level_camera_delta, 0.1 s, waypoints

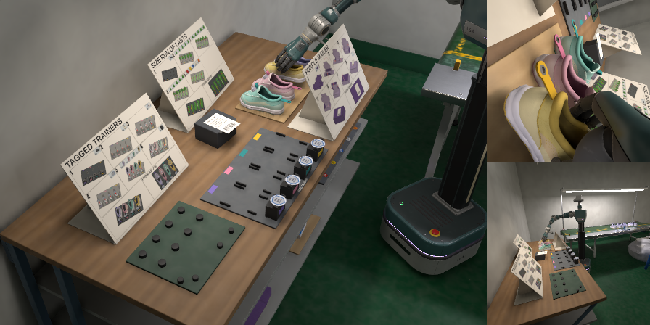R 180 1212 2057, -50 83 26, -46 0 -89, 48, tips 16 14 124, 21 76 125, 4 78 125, -13 77 121, -28 75 109. Base. Camera 2115, 0 65 76, 100 0 0

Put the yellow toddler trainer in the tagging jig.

R492433508500500499482t500520497i500487498m501491498r500497500l500496500 B500500500
